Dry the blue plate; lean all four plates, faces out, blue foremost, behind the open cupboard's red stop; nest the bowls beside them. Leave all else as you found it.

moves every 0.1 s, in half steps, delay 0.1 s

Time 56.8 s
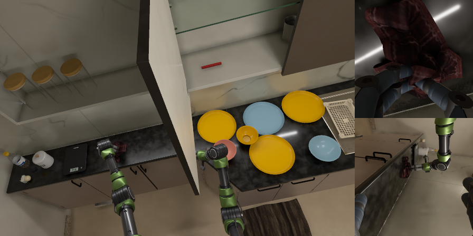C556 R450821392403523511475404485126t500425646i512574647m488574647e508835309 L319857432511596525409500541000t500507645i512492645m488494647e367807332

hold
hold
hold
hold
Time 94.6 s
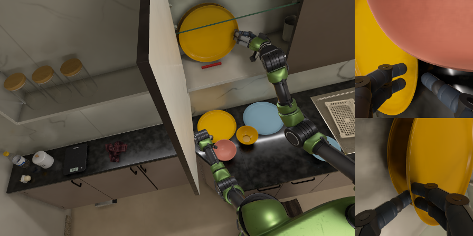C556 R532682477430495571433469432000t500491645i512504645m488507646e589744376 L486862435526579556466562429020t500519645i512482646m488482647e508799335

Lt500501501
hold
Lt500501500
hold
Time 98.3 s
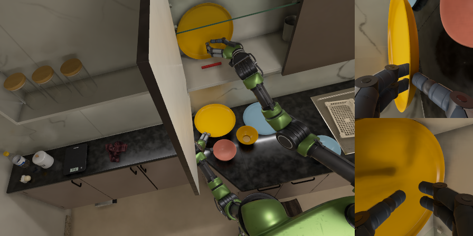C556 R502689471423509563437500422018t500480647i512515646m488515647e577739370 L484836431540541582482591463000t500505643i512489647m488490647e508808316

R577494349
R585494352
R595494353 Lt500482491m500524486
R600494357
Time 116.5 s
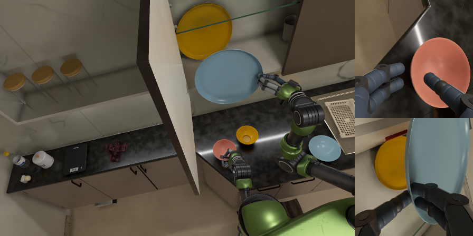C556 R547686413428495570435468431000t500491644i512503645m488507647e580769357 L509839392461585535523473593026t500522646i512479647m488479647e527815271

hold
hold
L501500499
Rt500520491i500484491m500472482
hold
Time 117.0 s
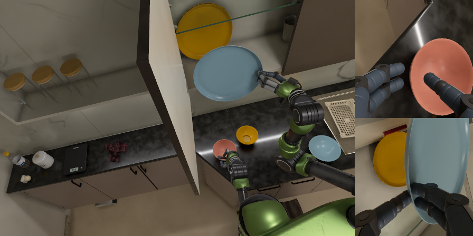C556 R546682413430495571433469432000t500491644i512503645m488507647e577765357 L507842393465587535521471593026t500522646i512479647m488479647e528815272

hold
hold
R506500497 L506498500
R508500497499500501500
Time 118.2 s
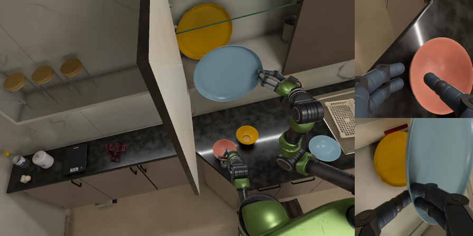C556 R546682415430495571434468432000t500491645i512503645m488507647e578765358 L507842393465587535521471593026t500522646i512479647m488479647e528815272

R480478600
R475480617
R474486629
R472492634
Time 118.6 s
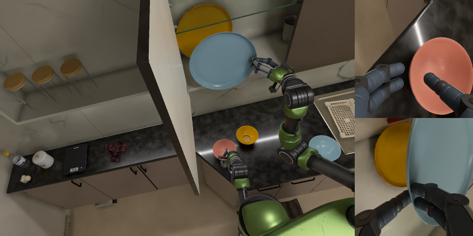C556 R542679431430495572433470433000t500491645i512503645m488507646e581760364 L507842393465587535521471593026t500522646i512479647m488479647e528815272

R475496628
R475498619
R479498607
R480498594
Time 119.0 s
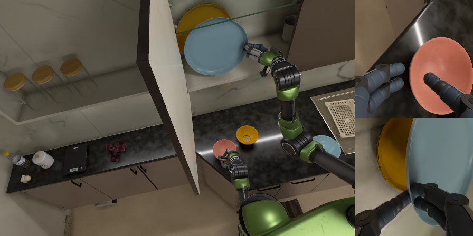C556 R537678452430495572433469433000t500491645i512503645m488507646e585754370 L507842393465587535521471593026t500522646i512479647m488479647e528815272

R481498587i500486493
R484498581
R485502574
R488506565
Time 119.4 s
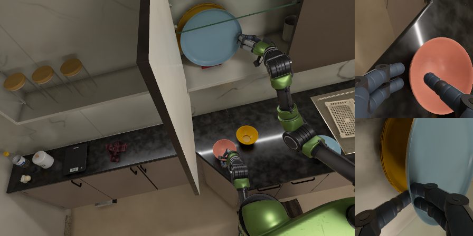C556 R534678467430495572433470432000t500491645i512503645m488507646e587747374 L507842393465587535521471593026t500522646i512479647m488479647e528815272

R490514551
R492520537
R498526520
R500526508
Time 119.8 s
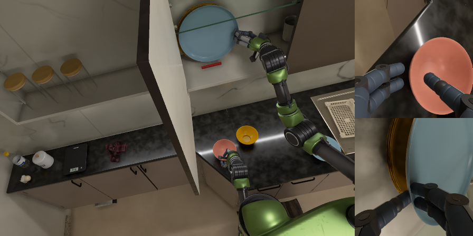C556 R532680476430495572433469433000t500491645i512503645m488507646e588743376 L507842393465587535521471593026t500522646i512479647m488479647e528815272

R503524500
R504518498
hold
hold
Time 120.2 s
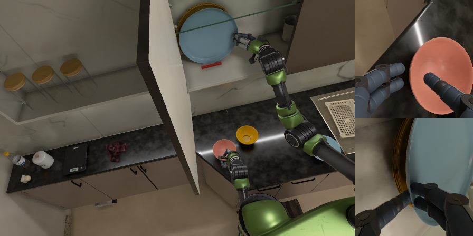C556 R531685477430495572433469433000t500491645i512503645m488507646e589746376 L507842393465587535521471593026t500522646i512479647m488479647e528815272

R503498497
R503498497500500500500
Rt500521489i500487494m500472481
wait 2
Rt500511495i500493497m500485492
Rt500499500i500499500m500499500
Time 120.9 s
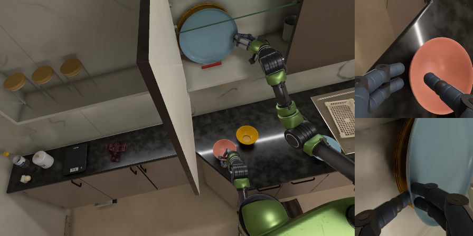C556 R532685477430496572433470433000t500491645i512504645m488507646e589746376 L507842393465587535521471593026t500522646i512479647m488479647e528815272

Rt500498500i500501500m500501500
Rt500497500i500503500m500502500
R504498496500500500500t500497499i500504499m500504499
Rt500493500i500511500m500509500
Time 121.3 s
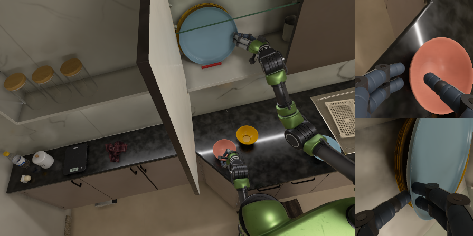C556 R532685477430495572433470433003t500488645i512506646m488509647e589746376 L507842393465587535521471593026t500522646i512479647m488479647e528815272

Rt500484501i500519501m500517500
Rt500477501i500524501m500523500
Rt500473500i500527501m500526500
Rt500472500i500529500m500528500
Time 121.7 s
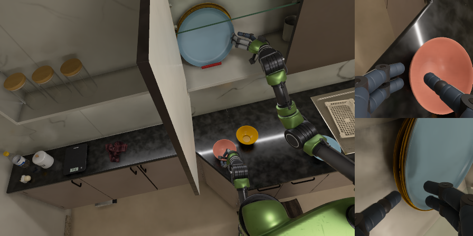C556 R532685477430495572433470433031t500474646i512522646m488523647e589746376 L507842393465587535521471593026t500522646i512479647m488479647e528815272

Ri500524500m500522500
hold
hold
hold
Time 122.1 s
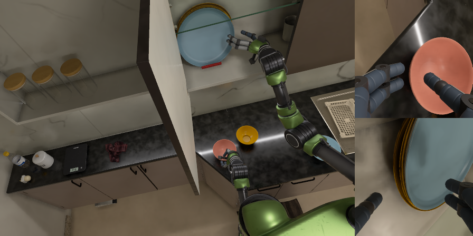C556 R532685477430496572433470433088t500447646i512552647m488551647e589746376 L507842393465587535521471593026t500522646i512479647m488479647e528815272

hold
Rm500501500
R500502500501498496500
R496506507503492489500
R491514519504486476500
R485522530506478462500
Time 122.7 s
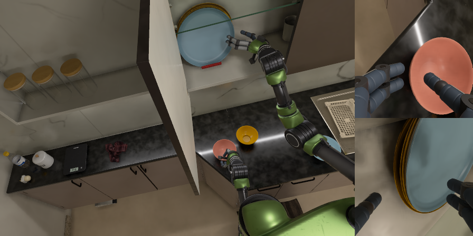C556 R531686477429497571433471432090t500446646i512553647m488553647e589746376 L507842393465587535521471593026t500522646i512479647m488479647e528815272

R481528537507472452500
R476530540507470449500
R471526533509474456500
R462522519505480469500
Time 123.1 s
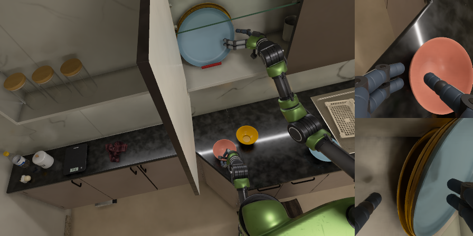C556 R527691484421515559439492421090t500446646i512553647m488553647e592739379 L507842393465587535521471593026t500522646i512479647m488479647e528815272

R455516504504488482500
R449510493
R454506481
R468504473
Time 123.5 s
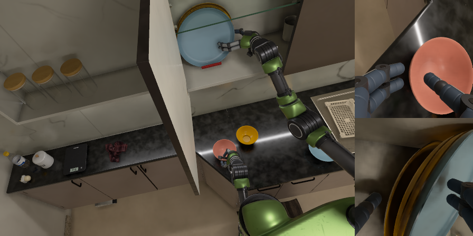C556 R521694486419522554445500417090t500446646i512553647m488553647e590732379 L507842393465587535521471593026t500522646i512479647m488479647e528815272

R484500465
R495500459
R507498460
R520498467
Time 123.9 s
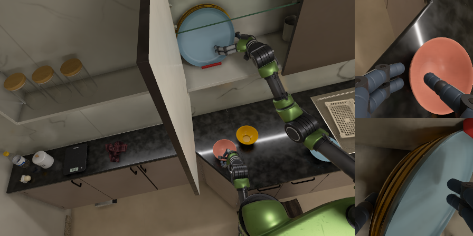C556 R516695480419522554444500417091t500445646i512553647m488553647e588735377 L507842393465587535521471593026t500522646i512479647m488479647e528815272

R536498476
R553498487
R563496486t500501500
R563492474
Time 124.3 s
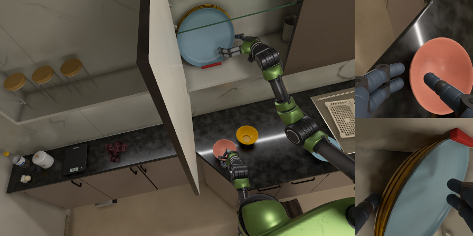C556 R520695477419522554445500417091t500445646i512553647m488553647e589740377 L507842393465587535521471593026t500522646i512479647m488479647e528815272

R553488462
R537486455
R523488461
R511492474
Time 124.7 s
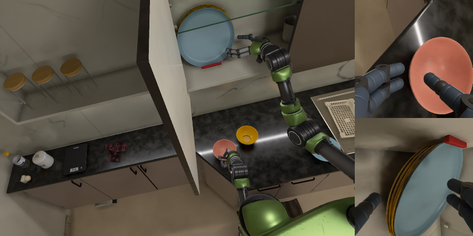C556 R529693472419522554444500417090t500446646i512553647m488553647e592746378 L507842393465587535521471593026t500522646i512479647m488479647e528815272

hold
hold
hold
R508500480501502499500t500504500i500496500m500497500
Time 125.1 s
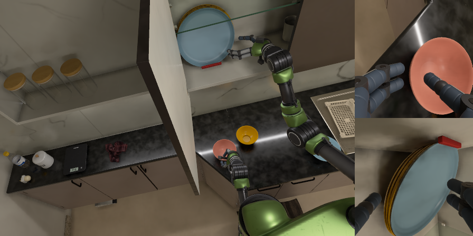C556 R530693470419522554445500417090t500446646i512553647m488553647e592747377 L507842393465587535521471593026t500522646i512479647m488479647e528815272

R514502459500504497500t500512500i500488500m500489500
R526508423501506496500m500489500
R537516394501508493500t500512500i500488500m500489500
R549528370500510492500t500512500i500488500m500488500
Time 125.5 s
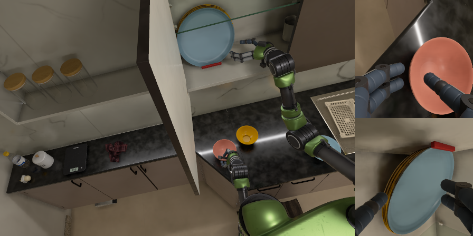C556 R532694463420523556443501418070t500456646i512543647m488544647e591751376 L507842393465587535521471593026t500522646i512479647m488479647e528815272

R560540358498512490500t500512500i500488500m500488500
R570554357496514490500t500512500i500488500m500488500
R574568361493516490500t500512500i500488500m500488500
R579584371491516489500t500503499i500498499m500497499
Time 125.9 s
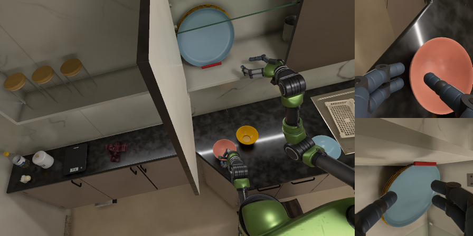C556 R542700441426527561437504422043t500470646i512530647m488531647e590764368 L507842393465587535521471593026t500522646i512479647m488479647e528815272

R580596381488518489500t500512497i500491498m500491498
R582610396485518486500t500502500i500498500m500497500
R583620410483520483500t500511497i500491498m500491498
R583630427478522479500t500499501i500499501m500499501
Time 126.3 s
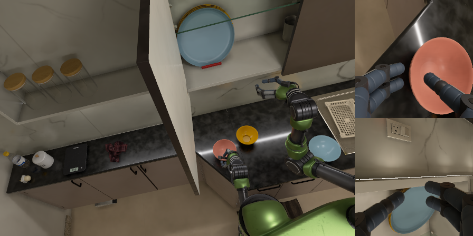C556 R553714425433534566431503428028t500479644i512523646m488523646e591779358 L507842393465587535521471593026t500522646i512479647m488479647e528815272

R582636440477524478500t500505499i500496499m500496499
R579642454475524474500t500512496i500491498m500491498
R580646465472524471500t500497501i500501501m500500501
R580648474471524470500
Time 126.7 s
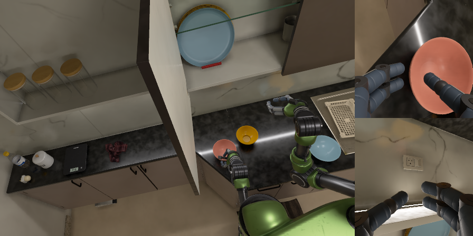C556 R568739414448551569422504438013t500487642i512516645m488517645e597792347 L507842393465587535521471593026t500522646i512479647m488479647e528815272

R581646478469526468500i500505502
R583646482469526468500
R583646485468526467500
R582646487468526467500
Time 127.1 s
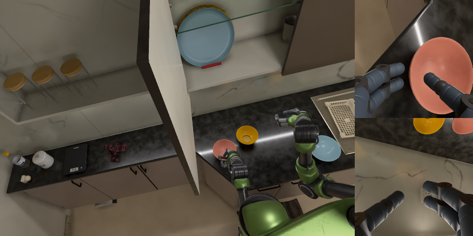C556 R579760411465567565416508447026t500478645i512521647m488520647e606802337 L507842393465587535521471593026t500522646i512479647m488479647e528815272

R582646487468526467500
R585646487468526467500
R586646485468526467500
R586644482469524465500
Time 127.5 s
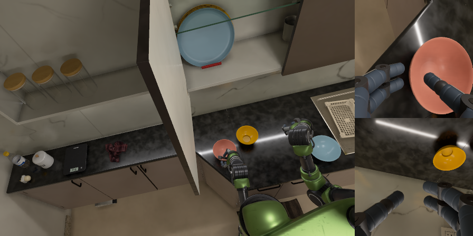C556 R595787409490584554411516458026t500478645i512521647m488521647e615809328 L507842393465587535521471593026t500522646i512479647m488479647e528815272

R587642481472524465500
R589642476472524465500
R590642475472524465500
R591640474474522464500
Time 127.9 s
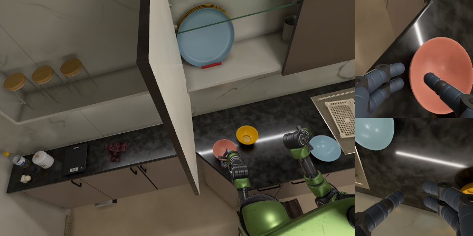C556 R607808406511591541410526466026t500478645i512521647m488521647e623813319 L507842393465587535521471593026t500522646i512479647m488479647e527815272

R593638472475522465500
R588630471477520467500
R583620471478518471500
R564594476481514476500
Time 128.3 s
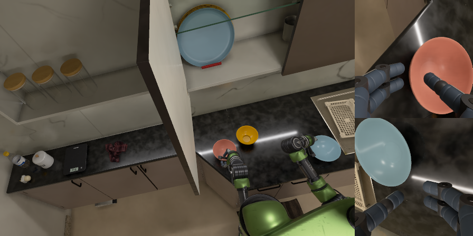C556 R623831402533591525412539472026t500478645i512521647m488521647e629815312 L507842393465587535521471593026t500522646i512479647m488479647e527815272

R548568482485510483500
R528538488
hold
hold
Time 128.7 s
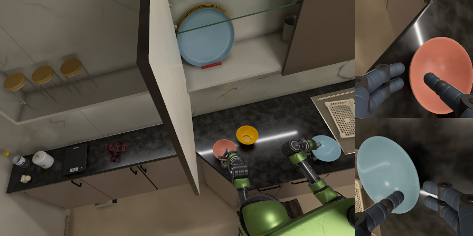C556 R632844399544589514415546474026t500478645i512521647m488521647e631815310 L507842393465587535521471593026t500522646i512479647m488479647e527815272

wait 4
R499498499
R497498500
hold
hold
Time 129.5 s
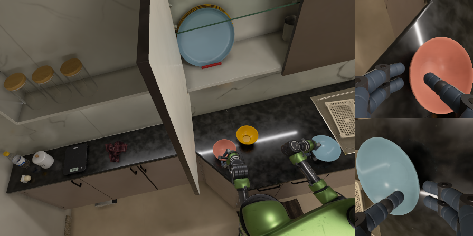C556 R632844398544589514415547474026t500478645i512521647m488521647e631815310 L507842393465587535521471593026t500522646i512479647m488479647e527815272

hold
R504510498
R508522500
R513538501
R514548502
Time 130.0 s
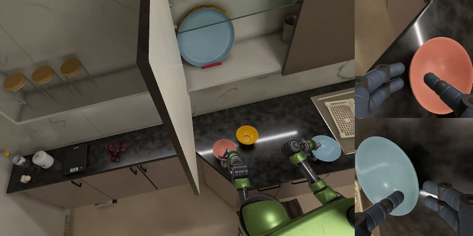C556 R633846399544589514415547474026t500478645i512521647m488521647e631815310 L507842393465587535521471593026t500522646i512479647m488479647e527815272

R514548502
R513540501
R508526500
hold
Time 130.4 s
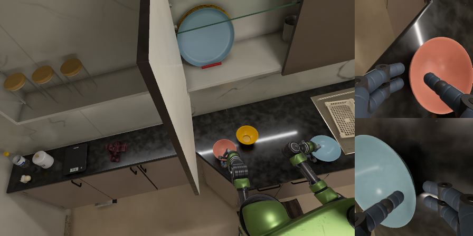C556 R635852399545589514415547474026t500478645i512521647m488521647e631815309 L507842393465587535521471593026t500522646i512479647m488479647e527815272

hold
hold
hold
Rt500504500i500495500m500494500
hold
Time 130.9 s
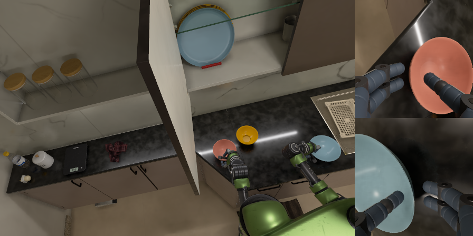C556 R635855399544589514415547474026t500478645i512521647m488521647e631815309 L507842393465587535521471593026t500522646i512479647m488479647e527815272

Rt500504500i500495500
Rt500504500i500495500m500494500
Rt500504500i500495500m500494500
Rt500504500i500495500m500494500
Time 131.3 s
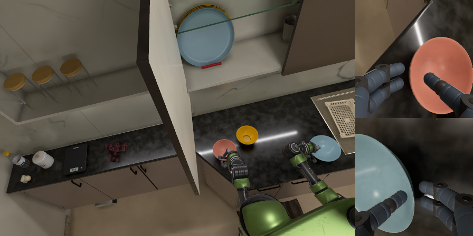C556 R635855399544589514415546474014t500483645i512515647m488514647e631815309 L507842393465587535521471593026t500522646i512479647m488479647e527815272

Rt500504501i500495500m500494500
Rt500504501i500495500m500494500
Rt500505500i500495500m500495500
Rt500506500i500495500
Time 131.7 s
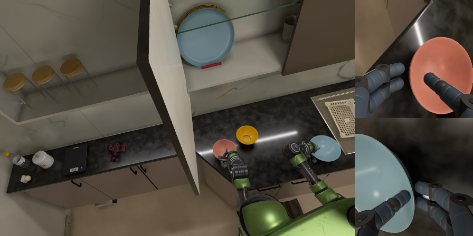C556 R635855399544589514415547474004t500487646i512509647m488507647e631815309 L507842393465587535521471593026t500522646i512479647m488479647e527815272

R500496497t500502499i500499499m500498499
R499490499t500508496i500495497m500493496
R500478497t500514493i500490495m500487494
R500462494t500518490i500487494m500484492
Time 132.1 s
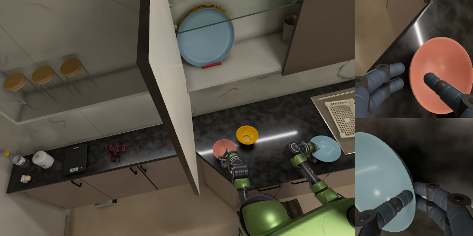C556 R635854399544589514415546474000t500490645i512506646m488505647e631815309 L507842393465587535521471593026t500522646i512479647m488479647e527815272

R503444489i500487494
R504426484t500518491i500487494
R505416480
R504416479t500518490i500486493m500484492
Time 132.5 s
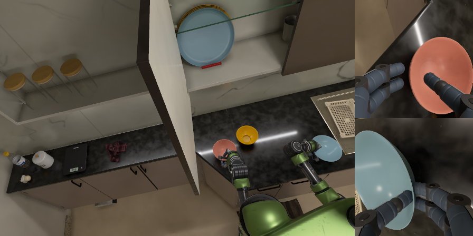C556 R635845398544589514415546474000t500491645i512506646m488504646e632815308 L507842393465587535521471593026t500522646i512479647m488479647e527815272

R504428479
R502444483
R502462486
hold
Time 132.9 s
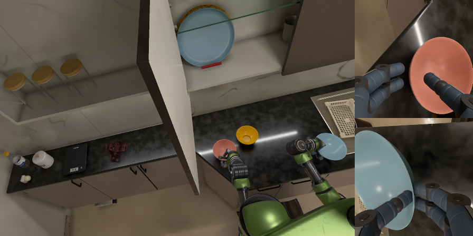C556 R636834395544589514415546474000t500491645i512505645m488504646e632816307 L507842393465587535521471593026t500522646i512479647m488479647e527815272

R501490496
hold
hold
hold
R494486497501498499500
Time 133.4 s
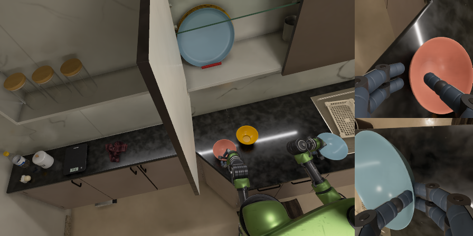C556 R636832395544589514415546474000t500491645i512505645m488504646e632816308 L507842393465587535521471593026t500522646i512479647m488479647e527815272

R486472495503494500500
R473446494504490501500
R462422491504484504500
R449396490507476507500
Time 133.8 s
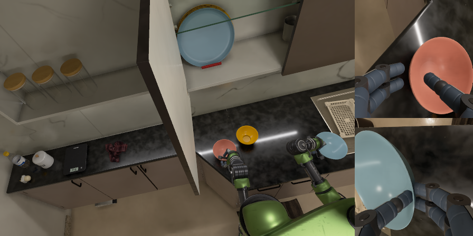C556 R634829394544588516416547473000t500491645i512505645m488504646e632815308 L507842393465587535521471593026t500522646i512479647m488479647e527815272

R439376486509472508500
R432364485512468508500
R430360483513466510500
R430358483513464510500
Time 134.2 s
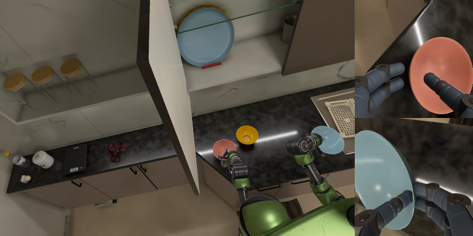C556 R626814393538589524418545464000t500491645i512505645m488504646e628815311 L507842393465587535521471593026t500522646i512479647m488479647e527815272

R432358482514464508500
R433356483514464508500
R433356486514466508500
R432356490514466508500
